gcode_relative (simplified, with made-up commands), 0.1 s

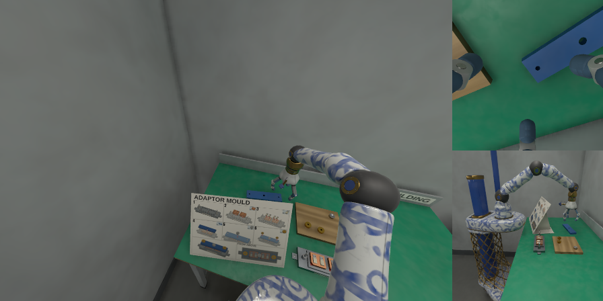R 594 153 142, -1 0 -100, 69 73 -1, 87, tips 0 -53 147, 44 25 146, -44 25 147. Base. Camera 15 192 813, 68 37 -63, 48 -88 0

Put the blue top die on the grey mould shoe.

G91 G1 X4.7 Y22.5 Z-13.7 A-0.3 B-0.1 C-5.0 S87.8
